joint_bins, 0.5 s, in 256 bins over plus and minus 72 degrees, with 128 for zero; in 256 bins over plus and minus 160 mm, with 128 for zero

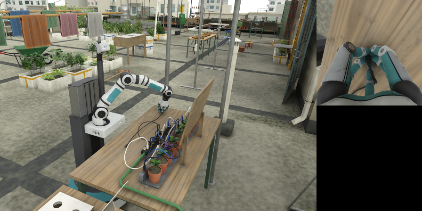R joints -44 34 82 21 72 63, 421 465 19, -32 17 -93, 83 -43 -36, 5, tips 0 -14 142, 9 -5 144, 6 5 141, -3 9 141, -13 3 144. Torso joints 480. Base. Camera 1231 -1438 983, -37 84 -40, 91 42 3

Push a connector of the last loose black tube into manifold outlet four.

128 124 125 127 135 131 29 128 121 136 134 127 141 132 133 140 124 133 140 122 126 141 128 128 128 128
